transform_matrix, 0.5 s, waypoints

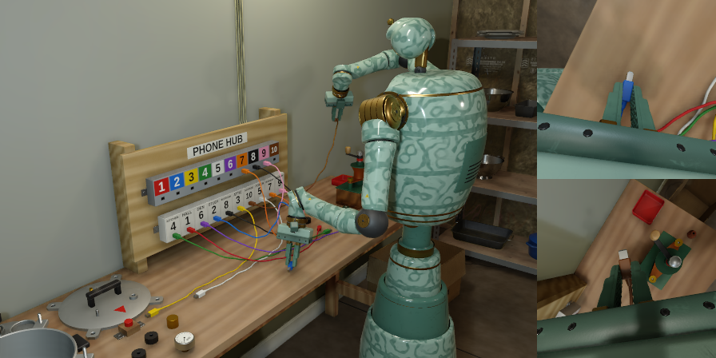R 507 -246 386, 31 -29 -91, -69 -72 0, 14. L 259 384 34, -5 27 -96, 95 32 4, 12. Base. Camera -655 1543 818, 62 -72 -32, -76 -65 -2
right matrix: 0.652 -0.694 0.305 0.507 -0.631 -0.720 -0.289 -0.246 0.421 -0.004 -0.907 0.386; gripper: 0.014
left matrix: -0.314 0.948 -0.055 0.259 0.908 0.316 0.275 0.384 0.278 0.037 -0.960 0.034; gripper: 0.012
base: 0.000 0.000 0.000

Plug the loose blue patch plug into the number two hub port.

right matrix: 0.652 -0.694 0.306 0.507 -0.631 -0.720 -0.289 -0.246 0.421 -0.004 -0.907 0.386; gripper: 0.000
left matrix: 0.203 0.969 -0.137 0.282 0.930 -0.147 0.338 0.402 0.308 -0.196 -0.931 0.111; gripper: 0.000
